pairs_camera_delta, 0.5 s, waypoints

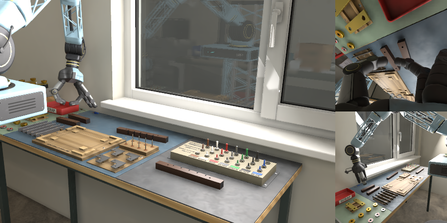R -476 -34 1650, -13 99 -1, 88 12 47, 15, tips 0 -20 158, 30 123 158, 0 18 161, -30 124 157. Camera 509, 2 -96 -27

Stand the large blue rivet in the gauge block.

position x=-24 y=+9 z=+56 rotation rx=-0.1 ry=+0.0 rz=-0.1 grip=+1 thumb thumb_x=+0 thumb_y=+0 thumb_z=+0 index index_x=+0 index_y=+3 index_z=-3 middle middle_x=+0 middle_y=+0 middle_z=+0 ring ring_x=+0 ring_y=+0 ring_z=+0
